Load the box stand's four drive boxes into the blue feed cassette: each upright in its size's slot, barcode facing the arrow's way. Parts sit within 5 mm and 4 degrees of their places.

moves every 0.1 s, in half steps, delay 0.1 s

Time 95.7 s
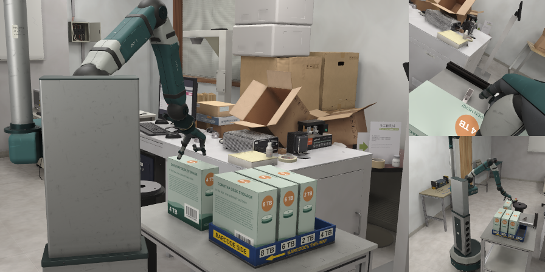C512 R492619704484596523582500557072t515488623i515606624m506543574e461487645

R497536503
R499520503
hold
R499500498
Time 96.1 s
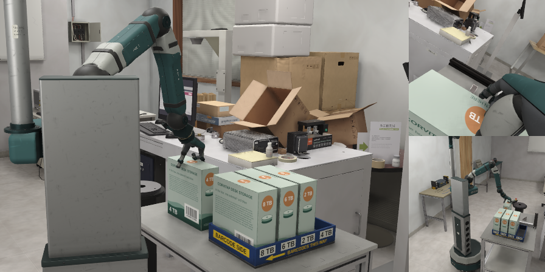C512 R492626705483596523582500558072t515488623i515606624m506543574e463493649

hold
hold
hold
Rt500517502i500489502
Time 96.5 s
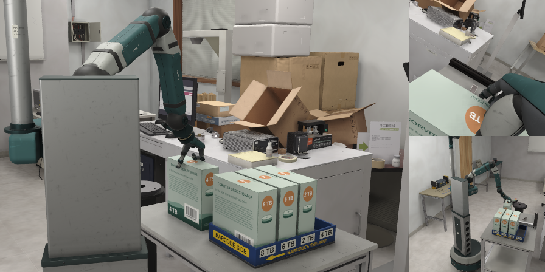C512 R492626705483596523582500558072t515488623i515606624m506543574e463494649

hold
Ri500486501
Rt500502500i500489500
Rt500505500i500496500
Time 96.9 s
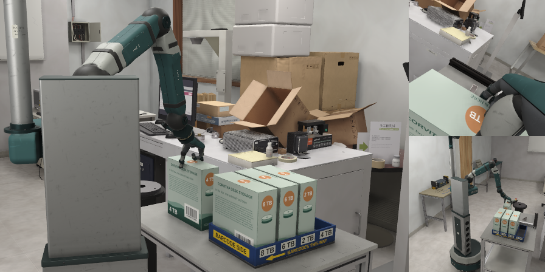C512 R492626705483596523582500558052t515501625i515594626m506543574e463494649

Rt501522500i501482501m500500497
Rt502539496i502467498
Rt502543494i503461496m500500497
Rt502543493i503459494m500500497
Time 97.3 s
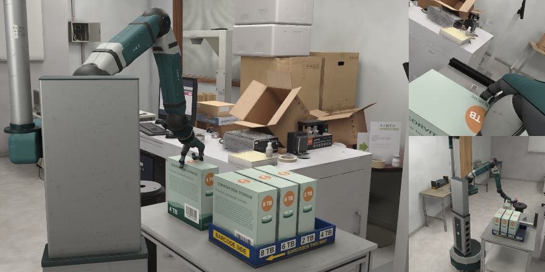C512 R492626705484596523582500558049t515503625i515591626m506543572e463494649

Rm500500497
Rm500500497
Rm500500497
hold
R500494500m500500497
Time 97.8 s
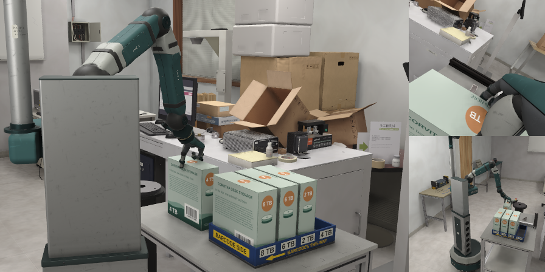C512 R492626705483596523582500558049t515504625i515591626m507543568e463494649

R500482500
R503468501
R503450501t504542493m500501498
R504428499
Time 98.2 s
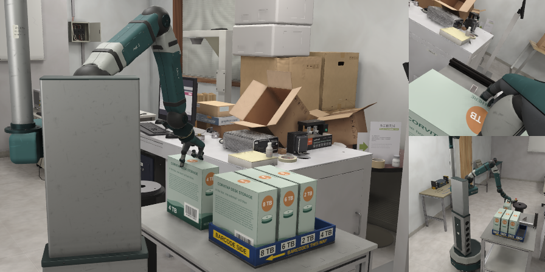C512 R492625705483596523582501558048t514504625i514591626m507543565e462492648

R504414499
R506406500
R508402499
R513398499497500499500
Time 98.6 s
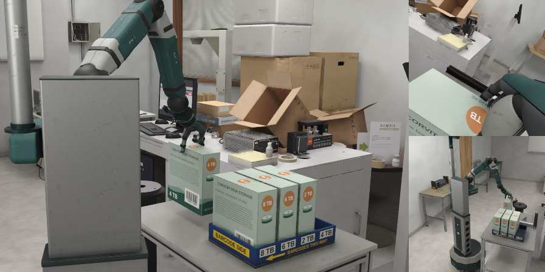C512 R492610705484596523582500558049t514504625i514591626m507544563e457480640

R517394500
R524392501497500499500
R533392502497500497500
R543392500497500497500
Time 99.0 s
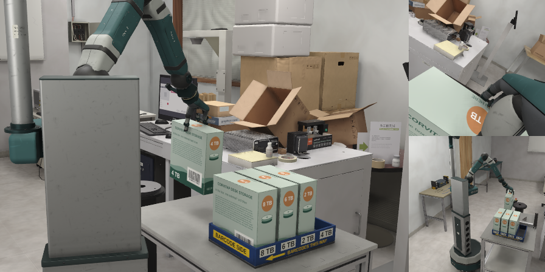C512 R496590705484596522582500557049t514504625i514591626m507544563e450469628

R554392501496502495500
R565398501494502496500
R579408499492502495500
R594420494491500493500
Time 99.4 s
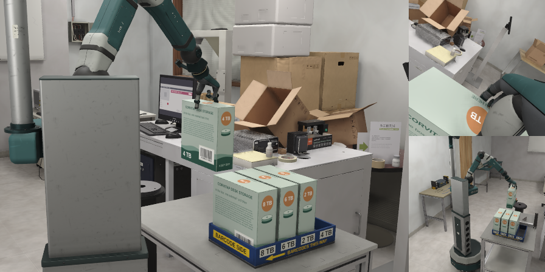C512 R506568706487597519582500557049t514504625i514591626m507544563e448464620

R607432489491500493500
R618446482491502493500
R624460476490502491500
R627472468490500491500
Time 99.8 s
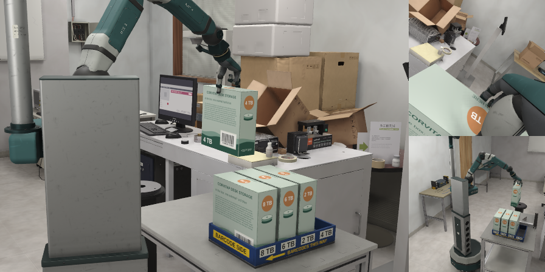C512 R526553705490599512583501556049t515504625i515591626m507544563e454467621

R631480462490500491500
R631488456489500489500
R628492448489500489500
R621502442490500491500
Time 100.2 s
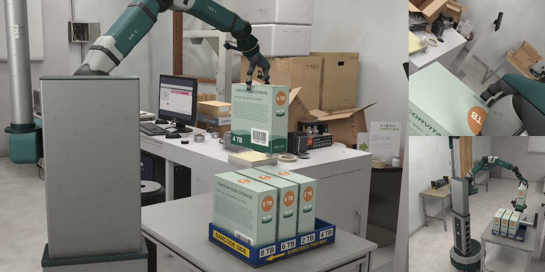C512 R558549697497600503583501556049t516504625i515591626m507544563e468476624

R615512438490500491500
R603528439492500490500
R585546443493500492500
R562568450495500493500
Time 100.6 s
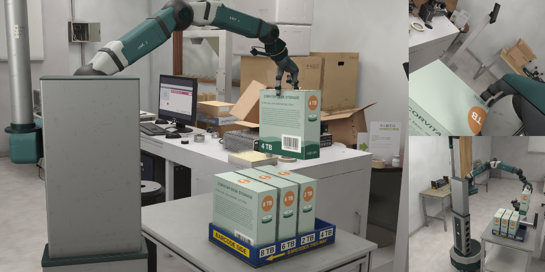C512 R580552686501600496583501555049t516504625i515591626m507544563e483490624

R544586457496500495500
R526598468498500494500
R511606479499500496500
R499602485
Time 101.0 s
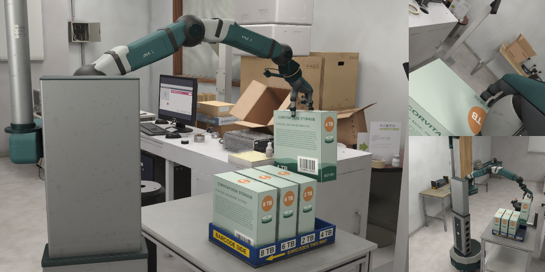C512 R593573676504600492583501555049t516504625i515591626m507544563e491501623

R494592490
R495572491
R495554493
R497534493
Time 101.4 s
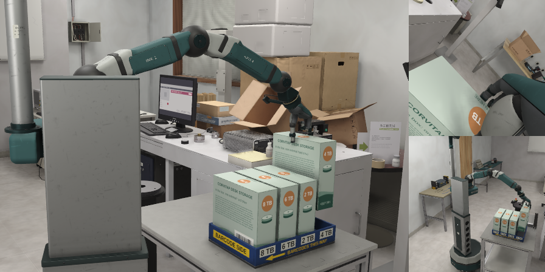C512 R593595674505600491583501555049t517504625i515591626m507544563e494509624

R498518494t500542493
R498506494
R499496496
hold
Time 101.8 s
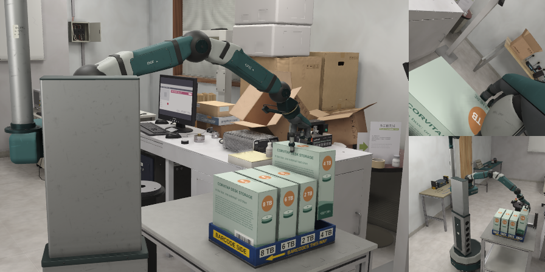C512 R593602674505599491583500555049t516504625i515591626m507544563e495512624

hold
hold
R499490498499500498500
R499494496
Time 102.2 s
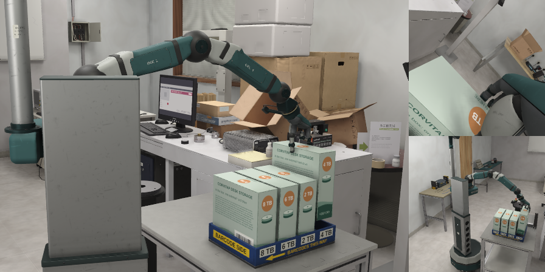C512 R593602674505599491583500555049t516504625i515591626m507544563e495512624

R497500493499498498500
R496506491497498499500
R497506493
R497508493499498498500
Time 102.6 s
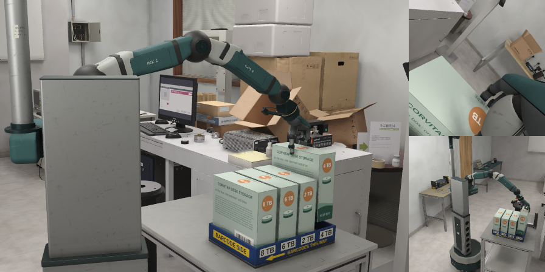C512 R592604673506599491583500556049t516504625i515591626m507544563e495512624

R496508491499498496500
R496508491t499542492
R500506494
R499502498
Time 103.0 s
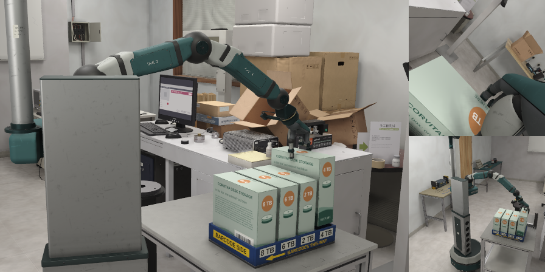C512 R592608672507599490582500557049t516504625i515591626m507544563e496513624

R499498498
R497494499
hold
R499496498
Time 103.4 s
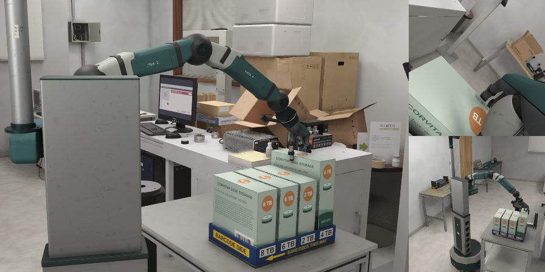C512 R592610672507599490582500557049t515504625i515591626m507544563e496514624

R499506498
R499508496
R499500496
hold
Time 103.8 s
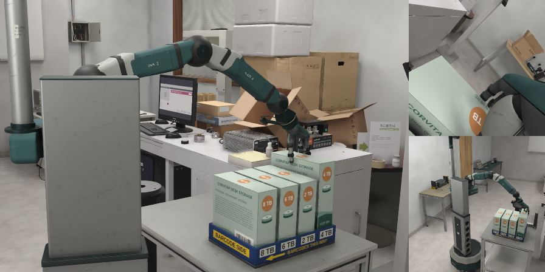C512 R592612672507599490582500557049t515504625i515591626m507544563e497516624

hold
hold
hold
R498490494
hold
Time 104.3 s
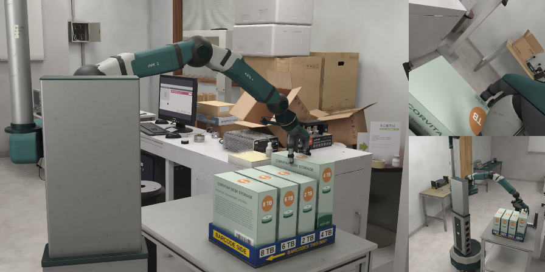C512 R592612672507599490582500557049t515504625i515591626m507544563e497516624

hold
hold
R509512501497500503500
R516534502497502508500
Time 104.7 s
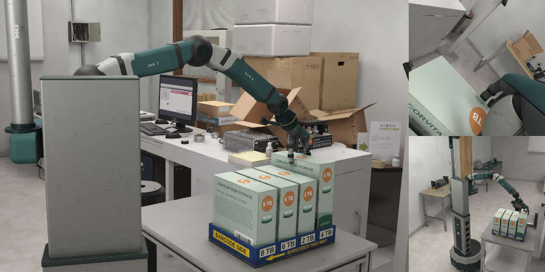C512 R592612672507599490582500557049t515504625i515591626m507544563e497515624

R512540498
R506530493
R500520494
R499516496
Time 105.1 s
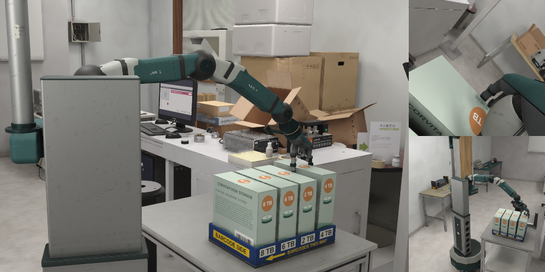C512 R594622672503599489583503556049t515504625i515591626m507544563e499526625

R501506497
hold
hold
R498492501
Rt502542493
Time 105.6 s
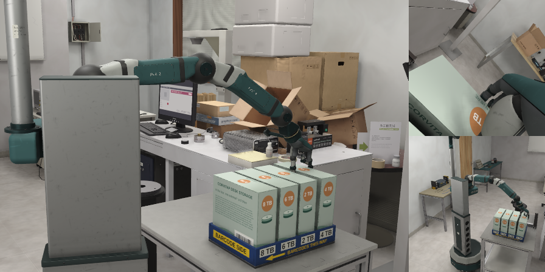C512 R594624672504599489583503556049t514504625i515591626m507544563e499529625

hold
hold
R497492499
hold
hold
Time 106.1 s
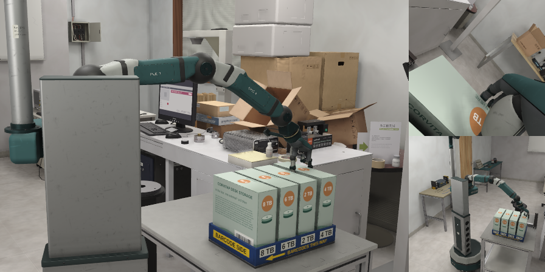C512 R594623672504599489583503556049t514504625i515591626m507544563e499529625

hold
hold
R499498498500500500500t501522499i502479500
Rt499500500i500499500
R499498498t500498500i500502500
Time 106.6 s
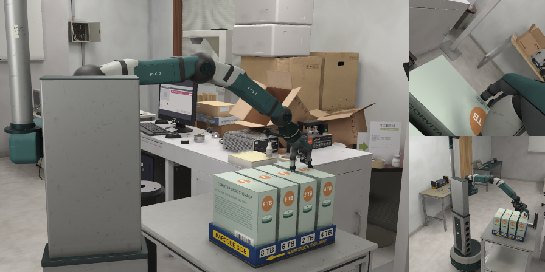C512 R594624672504599490583503555050t515503625i515591626m507544563e499529625

Rt500497500i500504500
Rt501495500i500506500m500499503
Rt501495500i500504500m500500506
Ri500501500m500499507
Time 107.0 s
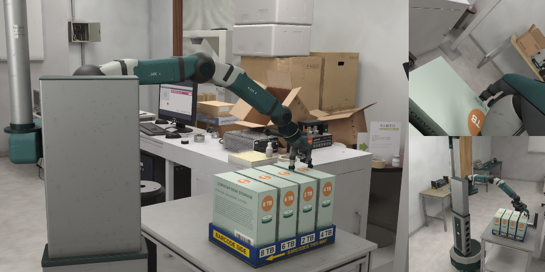C512 R594623672504599489583503556057t515498624i515596626m507544564e499529625

Rm500500506
Rm500500505
hold
Rt501500500
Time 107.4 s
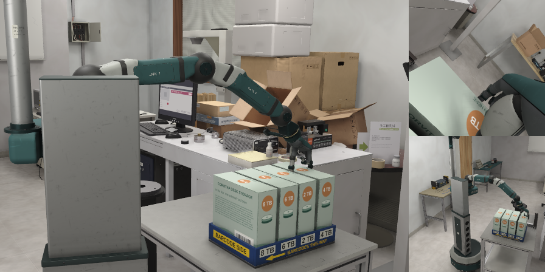C512 R594623672504599489583503556061t515495624i515597626m507544573e499529625

Rm500500501
Rt501501500
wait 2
R501502502
hold
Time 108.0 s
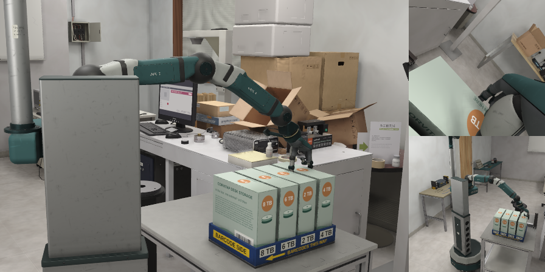C512 R594623672504599489583503556059t515496624i515597626m507544574e499529625

hold
hold
R501476497
R500448496
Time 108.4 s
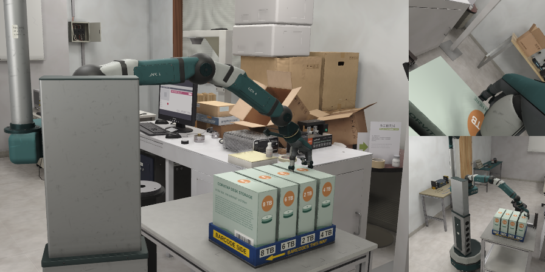C512 R594624672503599489583503556060t515496624i515597626m507544574e499529625

R495420493
R485410489t499498500i500503500
R459412477
R431422465500502500500t499496499i500504499
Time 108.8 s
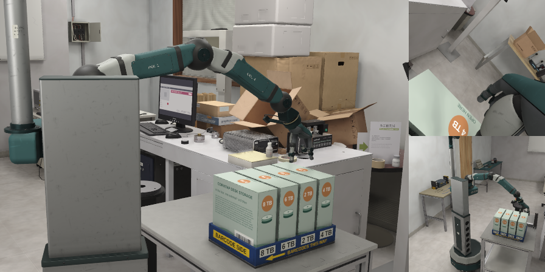C512 R593609671504599489583502556061t516495624i515598626m507544574e497516624

R412436455502502499500
R404448451t500495499i500504499
R405456453500500500500
R412462457500500500500
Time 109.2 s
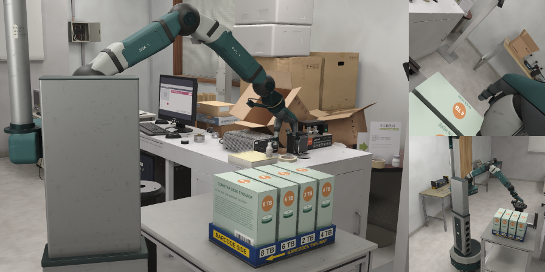C512 R575594662506599491584501555068t515491624i515603625m507544574e485490618

R428470464t500499500i500501500
R449478473
R473488487
hold
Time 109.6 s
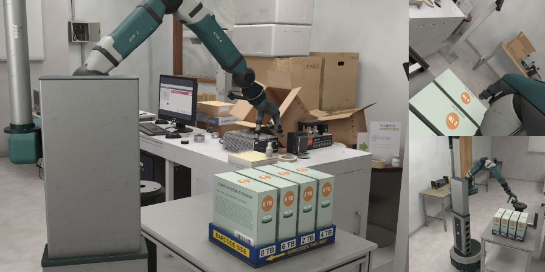C512 R560588655507599491584499555071t515488623i515605624m507544574e474476613

hold
R500500500500500500500
hold
R500500500
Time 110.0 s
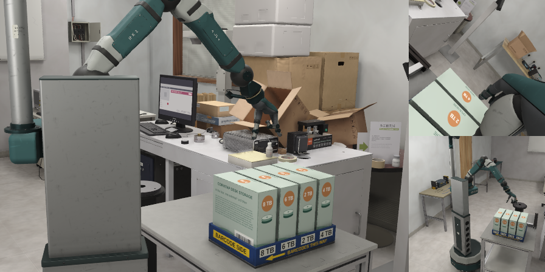C512 R558587654506599491584500555071t515488623i515604624m507544574e473475612

hold
hold
hold
hold
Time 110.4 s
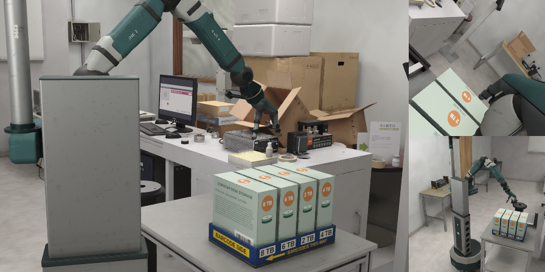C512 R558587654506599491584500555071t515488623i515604624m507544574e473475612

hold
hold
hold
hold
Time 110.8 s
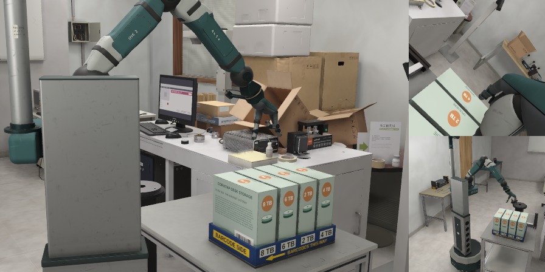C512 R558587654506599491584500555071t515488623i515604624m507544574e473475612

hold
hold
hold
hold
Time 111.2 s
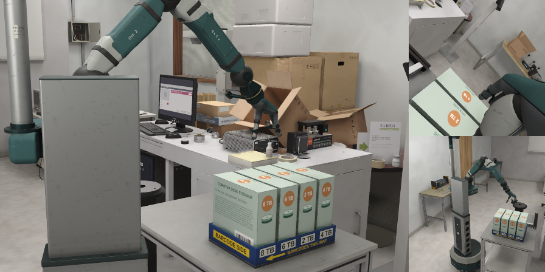C512 R558587654506599491584500555071t515488623i515604624m507544574e473475612

done
